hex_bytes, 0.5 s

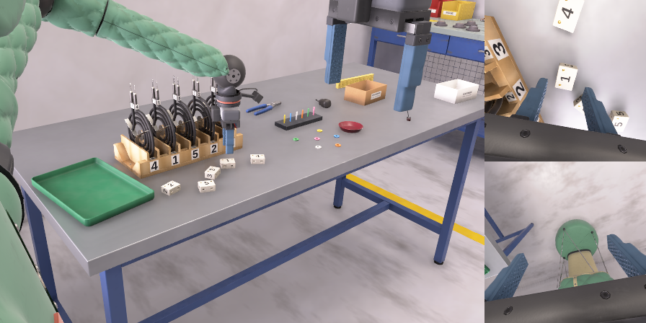R 152 157 545, 0 100 0, 50 0 -87, 110. L -28 524 1198, 0 100 0, 17 0 -99, 48. Camera 590, 1 43 90, 100 -2 0

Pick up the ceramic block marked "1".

8008038038008008000007FE80CA2D7FC7FF7E48F5
